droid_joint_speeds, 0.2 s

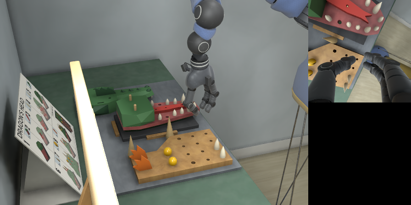R joints 121 21 -114 124 -70 22 -19, 569 -45 128, -7 -11 -99, -88 -47 12, 21, tips 0 -22 176, 15 22 179, -15 21 178. Torso joints 634. Base. Camera 869 1090 809, -10 -87 -49, -99 13 -3

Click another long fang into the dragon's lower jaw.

[-0.14, -0.24, 0.21, -0.15, 0.02, 0.09, 1.30, 0.86, 0.000, 0.000, 0.000, 0.000, 0.000, 0.000, 0.000, 0.000, 0.000, 0.001, 0.000, 0.000, 0.00]
